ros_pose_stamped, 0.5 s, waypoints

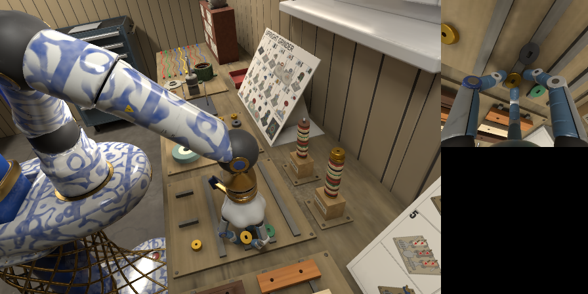R 451 -267 10, 0 1 -100, 100 1 0, 31, tips 0 -24 147, 22 13 147, -18 11 147. Base. Camera 393 -598 532, 8 79 -61, 97 -21 -14
pose: {position: {x: 0.4507, y: -0.2668, z: 0.0096}, orientation: {x: -0.704, y: -0.711, z: -0.002, w: 0.004}}
gripper: {position: 0.0313}
thumb: {thumb_x: 0.0000, thumb_y: -0.0240, thumb_z: 0.1472}
index: {index_x: 0.0224, index_y: 0.0129, index_z: 0.1468}
middle: {middle_x: -0.0182, middle_y: 0.0107, middle_z: 0.1469}
base: {forward: 0.0000, left: 0.0000, turn_left: 0.000}

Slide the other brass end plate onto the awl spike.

pose: {position: {x: 0.4683, y: -0.2473, z: 0.0601}, orientation: {x: -0.703, y: -0.711, z: -0.002, w: 0.004}}
gripper: {position: 0.0110}
thumb: {thumb_x: 0.0000, thumb_y: -0.0152, thumb_z: 0.1443}
index: {index_x: 0.0147, index_y: 0.0085, index_z: 0.1441}
middle: {middle_x: -0.0082, middle_y: 0.0048, middle_z: 0.1433}
base: {forward: 0.0001, left: 0.0000, turn_left: 0.000}
